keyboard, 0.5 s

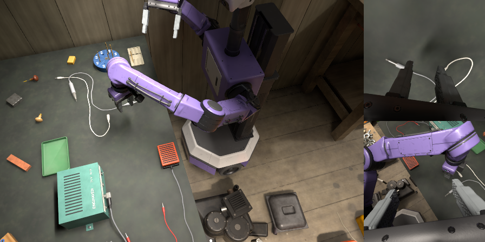R -68 611 735, -15 75 -65, -99 -7 15, 94. L -218 876 621, -8 100 4, -75 -4 -66, 40. Base. Camera 981, 1 85 53, 100 -1 0

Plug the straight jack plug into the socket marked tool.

L> a4 f21 w41 k2 q38 l13
